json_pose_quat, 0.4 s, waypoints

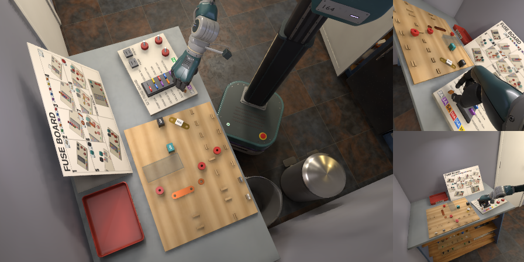R 314 -360 60, 9 -3 -100, 97 -24 10, 6, tips 15 32 125, 16 62 126, 6 43 74, -10 40 66, -21 39 59. Base. Camera 796 -244 1045, -32 -2 -95, -31 95 8
{"arm": {"position": [0.314, -0.360, 0.060], "rotation": [0.040, 0.787, 0.615, 0.026], "gripper": 0.006, "thumb": [0.015, 0.032, 0.125], "index": [0.016, 0.062, 0.126], "middle": [0.006, 0.043, 0.074], "ring": [-0.010, 0.040, 0.066], "little": [-0.021, 0.039, 0.059]}, "base": [0.000, 0.000, 0.000]}

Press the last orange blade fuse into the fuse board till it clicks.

{"arm": {"position": [0.317, -0.356, 0.064], "rotation": [0.182, 0.758, 0.608, -0.150], "thumb": [0.016, 0.032, 0.125], "middle": [0.006, 0.043, 0.073], "ring": [-0.010, 0.040, 0.065]}}
